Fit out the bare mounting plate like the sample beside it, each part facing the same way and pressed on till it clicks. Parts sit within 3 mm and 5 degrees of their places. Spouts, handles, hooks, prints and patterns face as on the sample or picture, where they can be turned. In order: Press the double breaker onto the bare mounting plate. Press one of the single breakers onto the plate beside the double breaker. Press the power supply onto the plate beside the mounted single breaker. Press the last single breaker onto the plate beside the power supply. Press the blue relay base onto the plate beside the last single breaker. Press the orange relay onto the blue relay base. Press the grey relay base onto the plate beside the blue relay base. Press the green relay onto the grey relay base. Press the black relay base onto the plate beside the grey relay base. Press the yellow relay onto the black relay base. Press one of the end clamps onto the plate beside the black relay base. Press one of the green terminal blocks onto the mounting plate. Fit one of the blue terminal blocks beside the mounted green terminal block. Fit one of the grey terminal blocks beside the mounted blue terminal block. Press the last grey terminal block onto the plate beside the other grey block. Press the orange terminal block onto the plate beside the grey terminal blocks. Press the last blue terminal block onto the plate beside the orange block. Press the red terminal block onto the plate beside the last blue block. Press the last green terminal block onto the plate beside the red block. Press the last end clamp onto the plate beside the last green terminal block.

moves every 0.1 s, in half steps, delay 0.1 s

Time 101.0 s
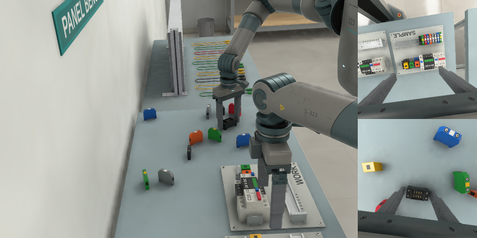C528 R541705617500600500415499447076e588589670 L542649424500600500500500400128e592572356

R502498499500500500460
R502498499500500500490
R502494499500500500490
R502476499500500500490
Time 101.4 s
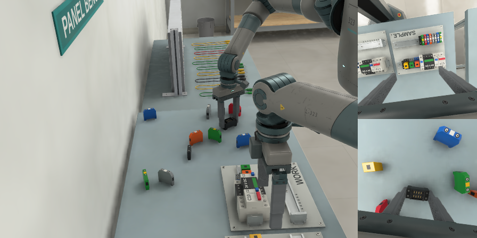C528 R541705617500600500415500447061e588589670 L542649424500600500500500400128e592572356

R503454495
R502432480501504502500
R504420459500508500500
R505418417500514500500
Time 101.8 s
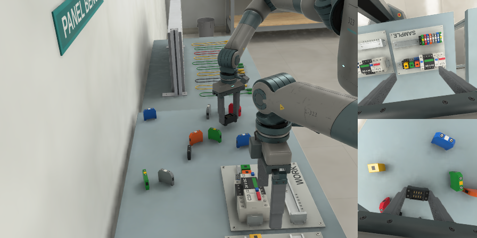C528 R541696615499600500414499449061e590586671 L542648424500600500500500400128e592572356

R507422376500520500500e438522476
R507440343500526500500e397544453
R507460328502530499500e368558435
R507478322500532500500
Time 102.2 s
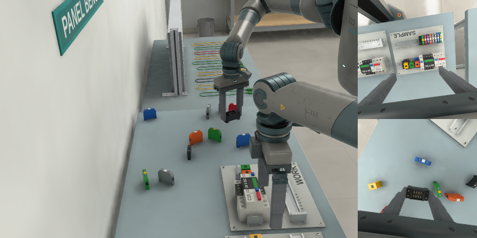C528 R542686594500600500408500460061e578591666 L542648424500600500500500400128e592572356

R509492321500532500500
R510502319498532501500
R510514319500532500500
R510524319498532501500e372592341
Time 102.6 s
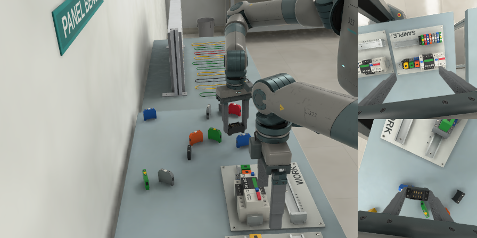C528 R542686565500600501403500477061e554605648 L542649424500600500500500400128e592572356

R508534319498532501500
R509542329498530501500
R509544344498528501500
R507544382498522501500
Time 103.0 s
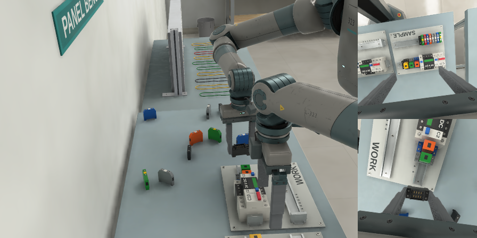C528 R543692537500600501400500494061e538620621 L542649424500600500500500400128e592572356

R506538425
R503526463
R502514487498502501500
hold
